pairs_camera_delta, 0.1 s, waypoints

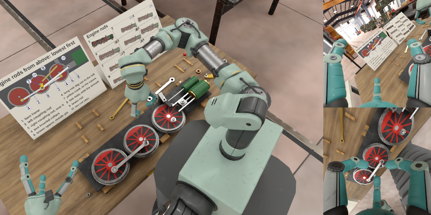R -82 0 1016, 5 55 83, 69 58 -43, 42, tips 0 -29 132, 25 15 132, -25 14 133. L -346 185 778, -14 -79 59, 99 -11 8, 142, tips 0 82 147, 71 -41 147, -71 -41 147. Base. Camera 1071, 0 -54 -84

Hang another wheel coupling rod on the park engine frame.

R: position x=+20 y=-53 z=+33 rotation rx=+1.2 ry=+1.1 rz=+1.3 grip=+1 thumb thumb_x=+0 thumb_y=+0 thumb_z=+0 index index_x=+0 index_y=+0 index_z=+0 middle middle_x=+1 middle_y=+0 middle_z=-1 | L: position x=+0 y=+0 z=+0 rotation rx=+0.0 ry=-0.1 rz=+0.0 | base forward=+0 left=+0 turn_left=+0.0
